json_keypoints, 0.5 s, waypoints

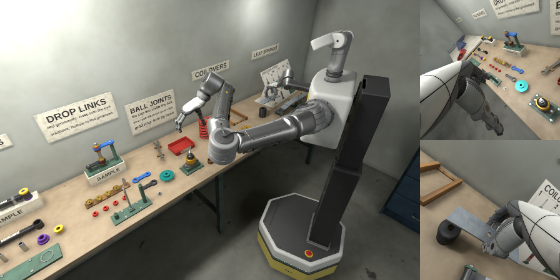R 453 -546 124, 1 1 -100, 92 -39 0, 39, tips 15 29 133, 25 84 135, 7 85 135, -11 46 60. L 588 341 369, 0 0 -100, -67 -74 0, 104, tips 9 10 133, 25 -112 135, 6 -113 135, -11 -113 131. Base. Camera 28 1125 987, 41 -69 -60, -88 -48 -5
{"right": {"points": [451.5, -546.6, 243.9, 425.3, -534.1, 123.8, 479.7, -557.1, 124.1], "thumb": [15.1, 29.3, 133.4], "index": [25.1, 84.4, 135.2], "middle": [6.8, 84.6, 134.8], "ring": [-10.9, 46.2, 60.4]}, "left": {"points": [588.8, 340.8, 489.1, 547.0, 295.4, 369.1, 629.9, 387.2, 369.1], "thumb": [8.8, 9.9, 133.1], "index": [24.9, -112.4, 134.9], "middle": [6.5, -112.6, 135.3], "ring": [-11.3, -113.2, 131.3]}, "base": [0.0, 0.0, 0.000]}

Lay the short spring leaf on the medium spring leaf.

{"right": {"points": [365.2, -645.2, 244.5, 345.4, -636.1, 124.5, 386.0, -653.3, 124.6], "thumb": [16.1, 58.3, 122.4], "index": [24.4, 68.0, 132.4], "middle": [5.8, 69.3, 130.9], "ring": [-10.9, 45.4, 61.1]}, "left": {"points": [588.6, 340.7, 489.2, 546.8, 295.3, 369.1, 629.7, 387.1, 369.3]}, "base": [0.1, 0.0, 0.000]}
